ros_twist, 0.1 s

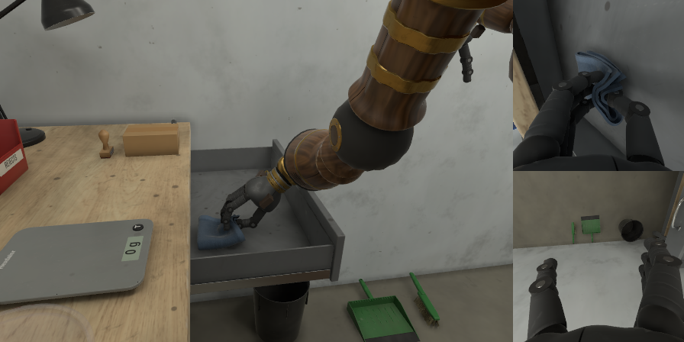R 699 -237 454, 0 0 -100, 0 100 0, 126, tips 0 -75 145, 23 74 147, 0 74 147, -23 74 147. L 574 357 132, 9 71 -69, -10 -69 -72, 7, tips 0 13 146, 23 -2 146, 0 -12 148, -23 -2 145. Camera -113 424 585, 89 -17 -42, -18 -98 2

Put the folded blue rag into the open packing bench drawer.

right_twist: {linear: {x: 0.000, y: 0.000, z: 0.000}, angular: {x: 0.00, y: 0.00, z: 0.00}}
right_gripper: {position: 0.126}
right_thumb: {thumb_x: 0.000, thumb_y: 0.000, thumb_z: 0.000}
right_index: {index_x: 0.000, index_y: 0.000, index_z: 0.000}
right_middle: {middle_x: 0.000, middle_y: 0.000, middle_z: 0.000}
right_ring: {ring_x: 0.000, ring_y: 0.000, ring_z: 0.000}
left_twist: {linear: {x: 0.001, y: -0.095, z: -0.021}, angular: {x: -0.18, y: 0.02, z: -0.11}}
left_gripper: {position: 0.000}
left_thumb: {thumb_x: 0.000, thumb_y: 0.000, thumb_z: 0.000}
left_index: {index_x: 0.000, index_y: 0.000, index_z: 0.000}
left_middle: {middle_x: 0.000, middle_y: 0.000, middle_z: 0.000}
left_ring: {ring_x: 0.000, ring_y: 0.000, ring_z: 0.000}
